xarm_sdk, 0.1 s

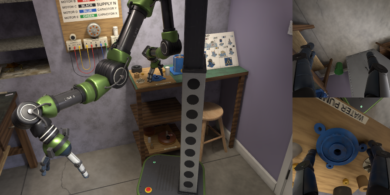R 171 -455 30, 0 1 -100, 58 82 0, 126, tips 0 -75 146, 12 74 147, -12 74 147. L 298 724 209, 0 0 -100, -100 0 0, 126, tips 0 75 145, 12 -74 147, -12 -74 147. Base. Camera -110 1235 806, 19 -85 -49, -98 -19 -5
right.set_servo_cartesian([171.3, -454.7, 30.1, 179.7, -0.2, 144.8])
right.set_gripper_position(850)
right.move_thumb(0.0, -75.0, 145.6)
right.move_index(11.5, 73.6, 146.6)
right.move_middle(-11.5, 73.6, 146.5)
left.set_servo_cartesian([297.7, 723.6, 208.6, 179.9, -0.1, -90.0])
left.set_gripper_position(850)
left.move_thumb(0.0, 75.2, 145.4)
left.move_index(11.5, -74.1, 146.5)
left.move_middle(-11.5, -74.1, 146.5)
base.move(0.0, 0.0, 0.0)

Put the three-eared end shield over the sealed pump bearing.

right.set_servo_cartesian([171.5, -453.7, 26.3, 179.8, -0.1, 144.8])
right.move_thumb(0.0, -74.5, 146.1)
right.move_index(11.5, 73.2, 147.1)
right.move_middle(-11.5, 73.8, 147.0)
left.set_servo_cartesian([297.7, 724.0, 208.3, 179.9, -0.1, -90.0])
base.move(0.0, -0.1, 0.0)
